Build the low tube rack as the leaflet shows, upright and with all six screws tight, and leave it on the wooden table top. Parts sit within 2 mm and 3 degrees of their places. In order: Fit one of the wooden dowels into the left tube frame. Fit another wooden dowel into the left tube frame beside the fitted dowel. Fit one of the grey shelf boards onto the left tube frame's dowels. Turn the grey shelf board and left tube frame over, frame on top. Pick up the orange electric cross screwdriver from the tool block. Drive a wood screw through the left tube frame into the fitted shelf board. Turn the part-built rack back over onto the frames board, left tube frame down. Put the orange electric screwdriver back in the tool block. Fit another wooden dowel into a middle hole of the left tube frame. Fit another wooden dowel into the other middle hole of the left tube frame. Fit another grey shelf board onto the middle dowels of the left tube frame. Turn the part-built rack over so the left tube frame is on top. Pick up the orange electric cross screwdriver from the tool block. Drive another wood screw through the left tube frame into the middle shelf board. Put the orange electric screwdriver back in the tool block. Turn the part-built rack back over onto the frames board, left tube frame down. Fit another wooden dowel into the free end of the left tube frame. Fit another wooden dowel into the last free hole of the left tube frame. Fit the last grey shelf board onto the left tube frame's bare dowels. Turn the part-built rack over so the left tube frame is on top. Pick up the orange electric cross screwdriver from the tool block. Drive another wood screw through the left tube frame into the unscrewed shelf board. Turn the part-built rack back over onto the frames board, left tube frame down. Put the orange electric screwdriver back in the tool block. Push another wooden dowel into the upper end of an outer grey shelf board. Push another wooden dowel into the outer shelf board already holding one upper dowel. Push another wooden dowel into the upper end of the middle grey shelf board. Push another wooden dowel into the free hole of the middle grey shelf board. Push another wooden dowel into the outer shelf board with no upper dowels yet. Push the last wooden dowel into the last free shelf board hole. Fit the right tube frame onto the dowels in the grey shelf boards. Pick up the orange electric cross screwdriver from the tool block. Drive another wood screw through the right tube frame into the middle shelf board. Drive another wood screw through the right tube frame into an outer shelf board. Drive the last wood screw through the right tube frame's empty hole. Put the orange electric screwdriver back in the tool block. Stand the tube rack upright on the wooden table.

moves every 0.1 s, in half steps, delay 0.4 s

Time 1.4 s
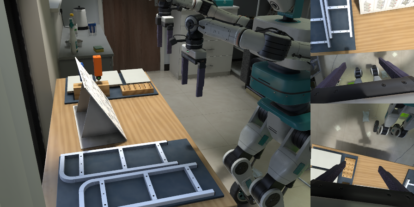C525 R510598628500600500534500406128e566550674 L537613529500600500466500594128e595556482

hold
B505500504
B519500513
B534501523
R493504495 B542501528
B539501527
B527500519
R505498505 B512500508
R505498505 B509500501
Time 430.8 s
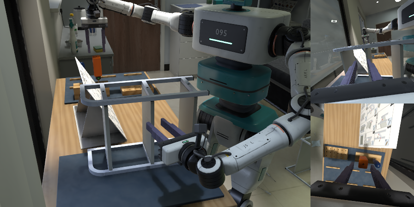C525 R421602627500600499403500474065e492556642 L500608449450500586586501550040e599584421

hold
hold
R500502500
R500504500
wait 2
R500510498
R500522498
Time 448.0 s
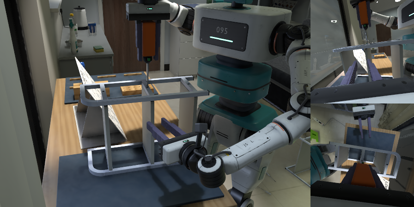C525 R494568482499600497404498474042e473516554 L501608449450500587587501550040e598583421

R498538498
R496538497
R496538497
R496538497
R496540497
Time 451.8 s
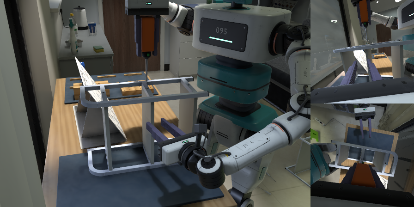C525 R493563485499600493405496470042e472516557 L500608448450500587587501550040e598583421

R461516600466472508500e527594680
R460518602468478506500
R456522604473484505500
R452526603477490504500
R450530603481494503500
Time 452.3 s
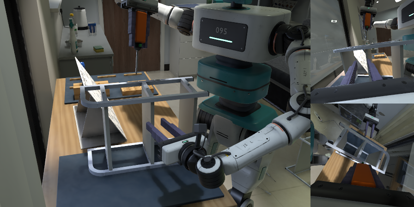C525 R483564510496590457420472447042e465531600 L500608449450500587587500550040e598583421

R450536605486500501500e609574579
R450540605489504502500e598566553
R452544603496508501500
R452548605500510498500
R455550608507512497500
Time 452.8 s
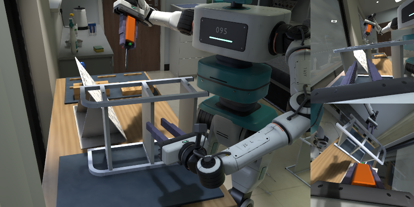C525 R471571539499577436428455448042e489557640 L500608449450500587587501550040e598583421

R459554608513514498500e549520511
R467556610517516497500e541514508
R471556613522518494500e537504509
R478556618526518493500e529494507
R484556619528516491500e523492506
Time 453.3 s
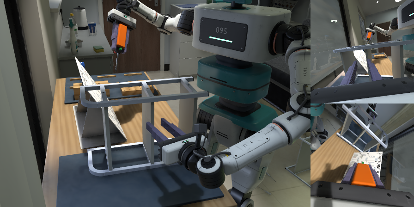C525 R458584568494575434423454455042e513570651 L500608449450500587587501550040e598583421

R492554621532518490500
R497554624535520488500
R505550625537520487500
R511548624539520485500e519454510
R514542621539520485500e511446508
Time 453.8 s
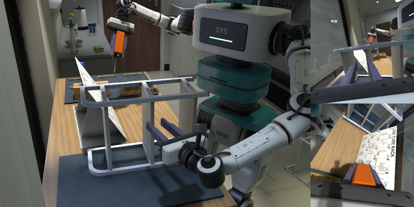C525 R452600599490587452414468460042e523572653 L500608449450500586586501550040e598583421

R517536613539520485500e505458505
R516526588531516487500e500476502
R513516559520512490500
R507508530511506494500
hold
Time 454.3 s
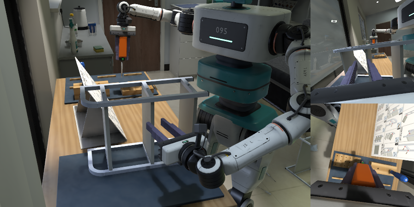C525 R454614633496599485405492470042e529562655 L500608449450500587587501550040e598583421

R498496500502500500500
hold
hold
hold
hold
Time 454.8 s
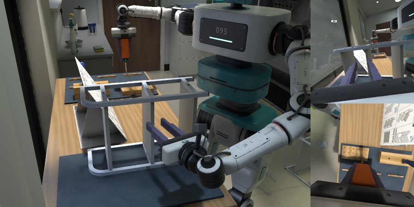C525 R457617644502600498403502477042e529558655 L500608449450500587587501550040e598583421

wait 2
R494508497
R489518496500498502500
R483526495
R479532492500496502500
R483534493
R491530496500498502500e494510499
R496522499e500514498
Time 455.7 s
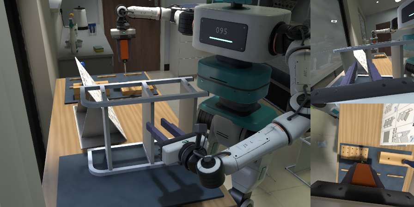C525 R455619643502600499403501476042e528558655 L500608449450500587587501550040e598583421

R500518500e504510499
R500514500e502500500
R502512500
R500508500
R500510500
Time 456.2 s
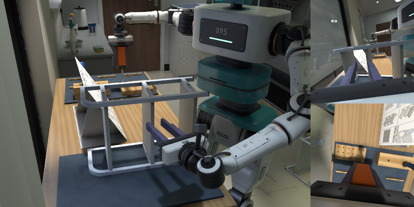C525 R451628642501600498404500474042e525561655 L500608449450500586586500550040e598583421

hold
hold
R500500502
R502494502
R502480500
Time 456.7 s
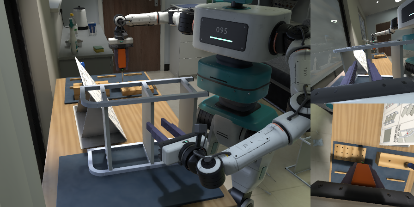C525 R451631642500600498403500474042e525561655 L500608449450500587587501550040e598583421

R500466498
R500454498
R500450500e500498500
R500458500
R500470500
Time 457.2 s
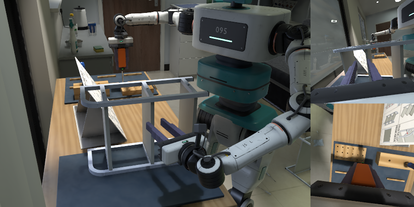C525 R451629642500600498403500474042e526560655 L500608449450500587587500550040e598583421

R500482500
hold
hold
hold
hold
